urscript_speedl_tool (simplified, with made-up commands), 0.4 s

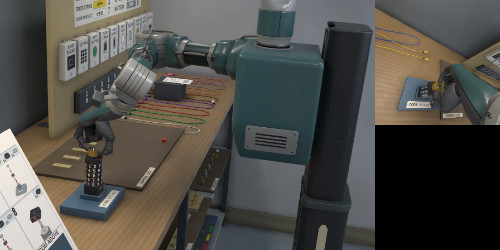R -189 473 1137, 1 100 -1, -84 1 54, 12, tips 17 29 107, 17 66 107, 6 45 62, -10 42 56, -22 42 51. Base. Camera 605, 2 32 95, 100 -6 0

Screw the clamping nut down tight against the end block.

speedl(in_tool([0.001, 0.000, 0.001, -0.01, 0.00, -0.05]), a=5)
rq_move(255)
set_thumb([-0.006, -0.049, 0.031])
set_index([-0.010, 0.045, 0.030])
set_middle([0.000, 0.000, 0.000])
set_ring([0.001, 0.004, -0.002])
set_little([0.000, 0.000, 0.000])
set_base([0.000, 0.000, 0.000])
